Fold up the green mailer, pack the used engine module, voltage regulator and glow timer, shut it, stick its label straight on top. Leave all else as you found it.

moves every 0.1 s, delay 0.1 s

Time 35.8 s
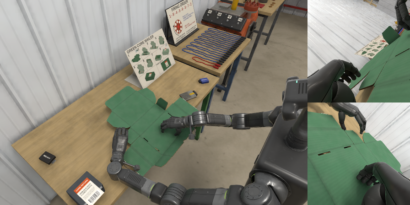C545 R523745431480597516405477520063t515508625i521587625m504585625r488585622l472587610e625732441 L457739418485559579478576439064t515493624i521414625m504413625r488413622l472411609e521719328

L499500501
hold
Ri500499500
Rm501502501
L502500504
Ri500499500 L506500510
Ri500498500 L510500514
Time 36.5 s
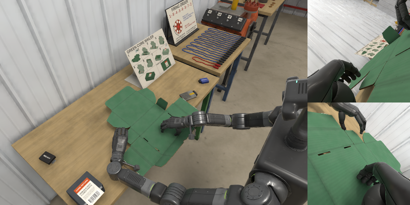C545 R523745431480597516405477520063t515508625i521587625m504585625r488585622l472588610e625732441 L458739418485559579478576439064t515493624i521414625m504413625r488413622l472411609e522720329

L512500515
R501512502498500498500m500503501 L509500512
R500512502495500494500i499499500 L506500507499500501500
R499512503493500491500 L503499503
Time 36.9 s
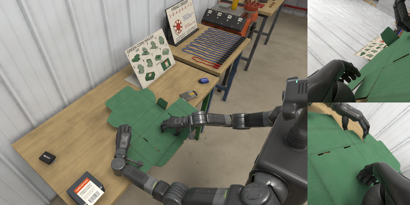C545 R523745431483598513404481521062t515509625i521586625m504585625r488585622l472588610e624731441 L462738424485559579477576439064t515493624i521414625m504413625r488413622l472411609e524721331

R499513503492500489500t500499500 L502499502498501501500
R499513503492500489500 L502499502498501501500
R500513503492500489500 L502498502
R501513502494500492500i501500500m501503501l500502499 L506494504496502503500
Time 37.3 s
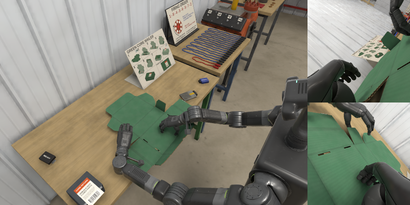C545 R522746432497600503403497522062t515508624i520585625m504585625r488585622l472588610e618728442 L463738424485561578476574437065t515493624i521414625m504413625r488413622l472411609e524722330

R502512501497500495500 L512484507492506506500t501499500
L517478511490509508500
Rt500501500l499502499 L520480514490509509500e490488499
Rm500504502l499502499 L521486515490509510500
